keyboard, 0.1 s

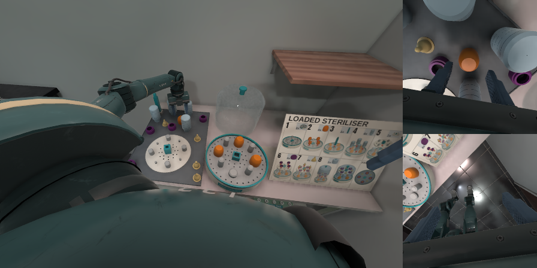R 394 240 97, 0 100 0, 80 0 -59, 110. L -122 510 618, 0 100 -1, 97 0 26, 60. Base. Head 36 49. Camera 597, 0 75 66, 100 0 0

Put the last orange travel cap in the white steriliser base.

-
